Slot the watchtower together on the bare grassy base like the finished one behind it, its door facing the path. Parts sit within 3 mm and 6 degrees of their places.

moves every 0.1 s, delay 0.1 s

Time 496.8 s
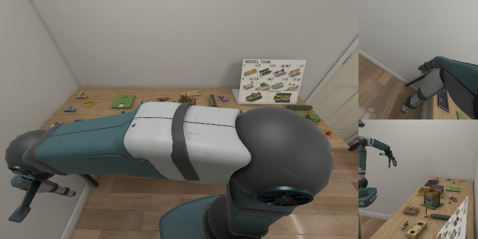C545 R409605285500600501401500514096t515488623i521606624m504606625e524534272

hold
Rm500498500
Ri498500500m500481499
Ri496500500m500456485
Ri495500500m501445462
Rm502458456
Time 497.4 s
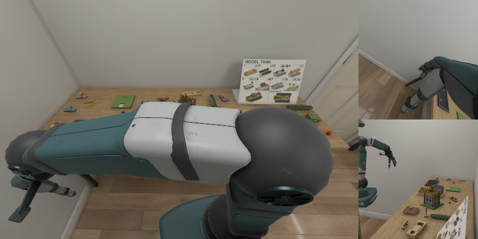C545 R409605285500600501401500514086t515488623i518605624m504573618e524534272

Ri498500500m502481468
Rm501495486
Rm501499493
Rm500500495
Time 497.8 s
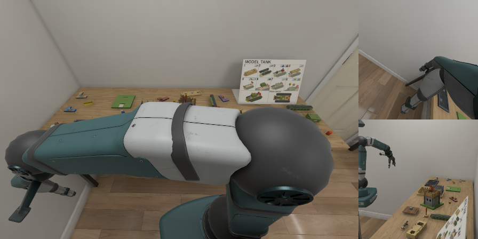C545 R409605285500600501401500514072t515488623i516605624m506544578e524534272

R500498500
R500492500e500492500
R500484500e500483500
R500478500e500479500
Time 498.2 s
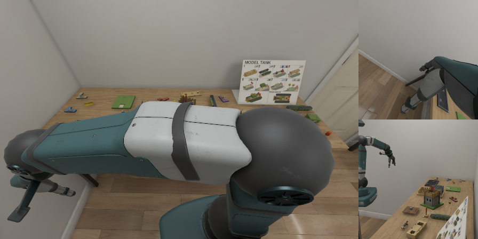C545 R409605285500600501401500514072t515488623i516605624m506544574e524535272

R500474500e501479500
R500475500e501479500
R501479500e500479500
R500480500e500479500
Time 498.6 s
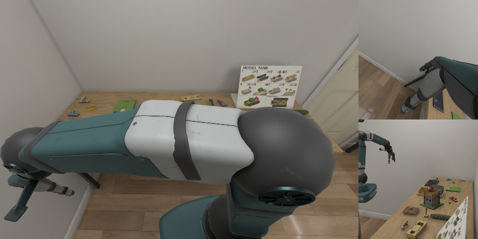C545 R409604285500600501401500514072t515488623i516605624m506544574e524535272

R500479500e500479500
R500479500e500479500
R500480500e500480500
R500481500e500480500
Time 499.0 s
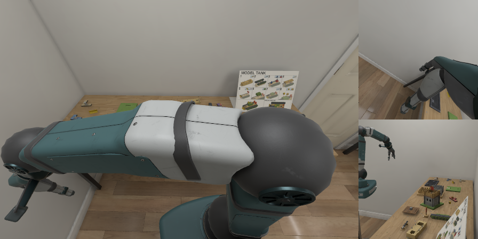C545 R409604285500600501401500514072t515488623i516605624m506544574e524535272

R500486500e499480500
R500493500e499487500
hold
hold
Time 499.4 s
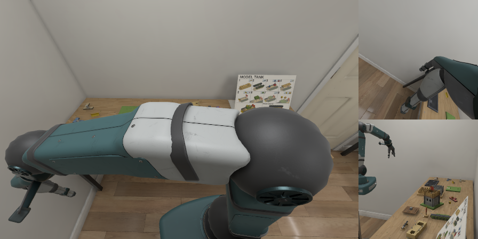C545 R409606285500600501401500514072t515488623i516605624m506544574e524534272

R501499500
hold
Rt500502501i500498501
R504500503500501500500t500505501i499496501
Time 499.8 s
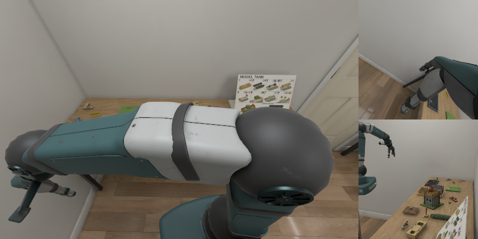C545 R410605285500600501401500514072t515488623i516605624m506544574e524534272

R511501507499503499500i499496501
R522502513498506498500t500506501i500493501
R531503519497509497500t500505501i500493501
R539505523497511496500i500494500
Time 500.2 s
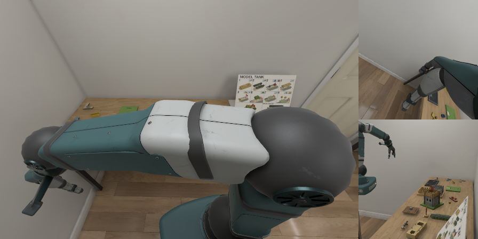C545 R417606289502600498402502520063t515493624i515598625m506544574e528533272

R543506526497512495500i500496500
R545506528497513495500i500496500
R545506528497514495500i500496498
R546506528497514495500t500500499i500496497
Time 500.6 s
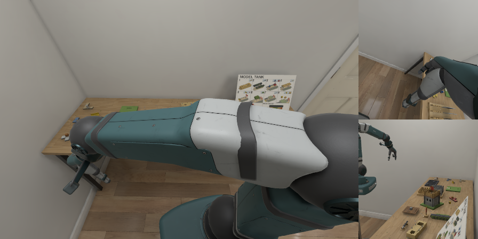C545 R435609299507599492408510538056t515497625i515592626m506544574e540533269

R546506529498513495500t500502499i500495493
R546506530498513494500t500503499i500495492
R539505527498512495500t500504500i500496493
R522503518499507497500t500505500i500496493
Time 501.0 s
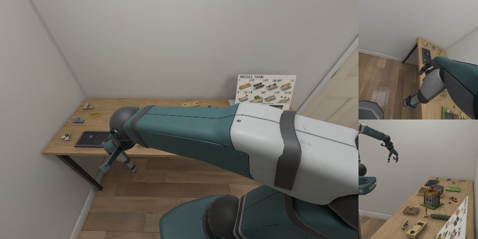C545 R454612310512598486419518555050t516499624i515584618m506544574e548534263

Rt500506497i500496493
R502500504t500505496i501496493
Rt500506492i501496495
Rt500504493i501495498
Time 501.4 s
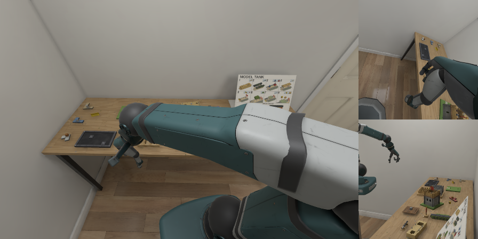C545 R458612313513598485421520558040t516506621i516579609m506544574e549535261

Rt499505492
Rt499504492i500495500
Rt500505493i500495500
R500500500t501504494i501495500
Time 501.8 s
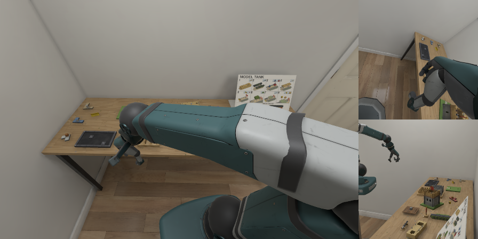C545 R458612313513598485421520558031t515513611i517573608m506544574e549535261

Rt501504496i501495500
Rt501505498i501495500
Rt500505499i500495500
Rt500505500i500495500
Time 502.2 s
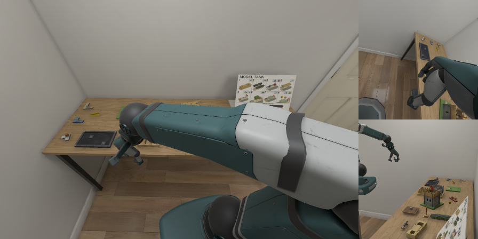C545 R458612313513598485421520558022t516518606i518567608m506544574e549535261

Rt500504500i500495500
Rt501505500i500495500
Rt501505500i500495500
Rt501505500i501495500
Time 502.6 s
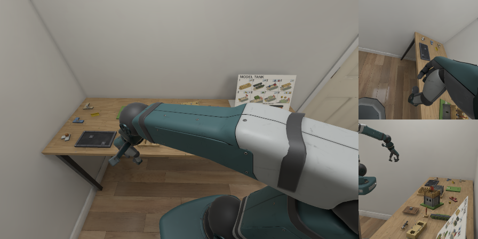C545 R458612313513598485421520558014t516524606i518561608m506543574e549535261

Rt501505500i501495500
Rt501505500
Rt501505500
Rt500505500
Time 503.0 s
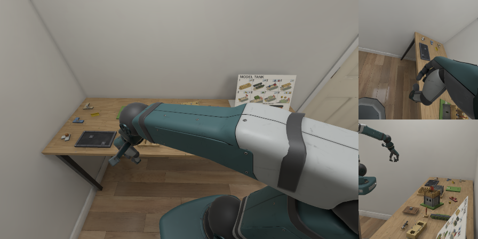C545 R458612313513598485421520558005t518530607i519556608m506543574e549535261

Rt500505500
Rt500504500
R501500504500501499500t500504500
R501502511500501498500t500500499i500498499
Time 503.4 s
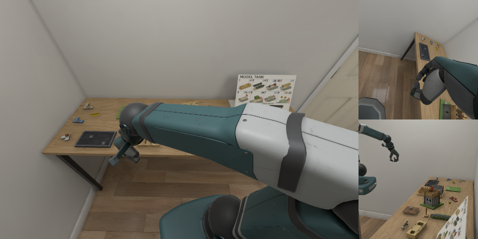C545 R458612313513598485421520558000t518535607i519556608m506543574e549535262

R502504523500503497500t500502498i500496498m500500498
R503505536499504495500t500500499i500499499m500500501
R506507545499505494500t500503499i500498499m500500499
R509508550499506494500t500501501i500503501m500500501
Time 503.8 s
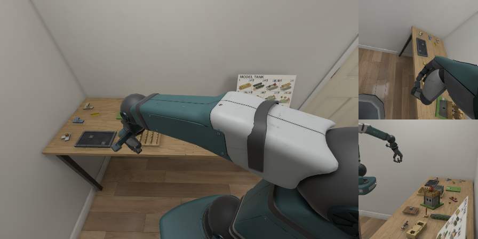C545 R459614325518597483425525562000t518537605i519554607m506543573e542534265

R515508551498508495500
R521508550497509495500m500500501
R528507547497510495500
R533507544497511496500
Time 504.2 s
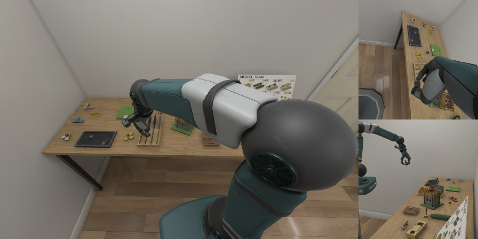C545 R466617345524594476436534569000t518538606i519556608m506543574e531533275

R538507539497512497500
R543506536497513497500
R545505534496514498500
R545506533496514498500
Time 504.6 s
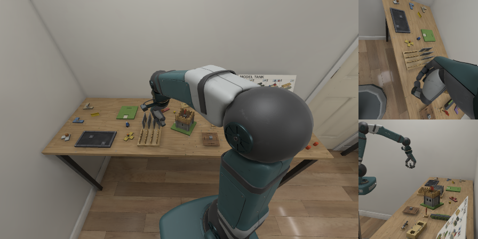C545 R482620361523591466452541578000t518538606i519556608m506543574e528534283

R546506532496513498500
R548506530497513498500
R550505525497514499500
R552505520496514499500
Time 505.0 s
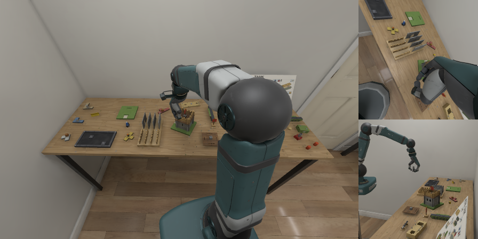C545 R501623374517589457470546583000t518538606i519556608m506543574e528536292

R553505514496514499500
R554504509497514499500
R555504504497513500500
R555504500497513500500
